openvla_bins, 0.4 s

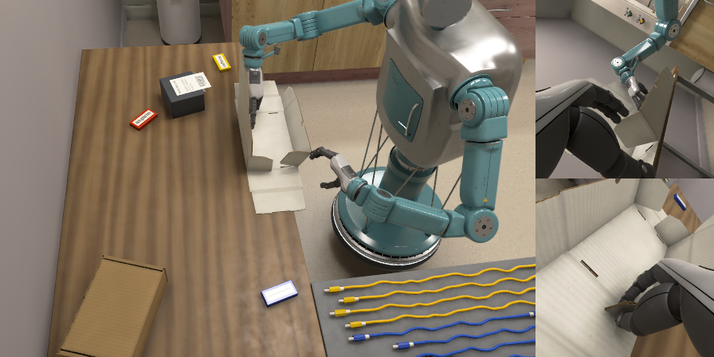R -51 -240 1634, -18 50 85, 12 87 -48, 34, tips 12 46 121, 18 57 121, 6 134 119. L 150 -23 1425, -59 7 81, 27 96 11, 71, tips 16 -4 125, 22 -89 125, 4 -90 125. Base. Camera 1940, 6 -62 -79

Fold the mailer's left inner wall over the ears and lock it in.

128 128 128 128 128 128 50 128 128 128 128 128 128 128 128 128 130 147 131 125 109 129 205 128 131 128 128 124 128 128 125 128 128 128 128
